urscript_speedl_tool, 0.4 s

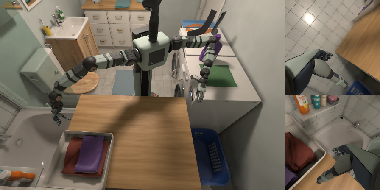R -537 847 384, 46 83 -32, -89 44 -14, 81, tips 12 -11 103, 18 89 104, 3 90 105, -11 90 102. L 428 861 594, -12 90 -42, 26 43 86, 81, tips 12 10 103, 18 -89 104, 3 -89 106, -10 -90 102. Base. Camera 1821, 0 81 58, 100 0 0

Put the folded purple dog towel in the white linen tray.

speedl(in_tool([-0.023, 0.015, -0.020, 0.08, 0.36, 0.53]), a=5) # right
rq_move(0) # right
set_thumb([0.000, 0.000, 0.000]) # right
set_index([0.000, 0.000, 0.000]) # right
set_middle([0.000, 0.000, 0.000]) # right
set_ring([0.000, 0.000, 0.000]) # right
speedl(in_tool([0.000, 0.000, 0.000, 0.00, 0.00, 0.00]), a=5) # left
rq_move(0) # left
set_thumb([0.000, 0.000, 0.000]) # left
set_index([0.000, 0.000, 0.000]) # left
set_middle([0.000, 0.000, 0.000]) # left
set_ring([0.000, 0.000, 0.000]) # left
set_base([0.000, 0.000, 0.000])
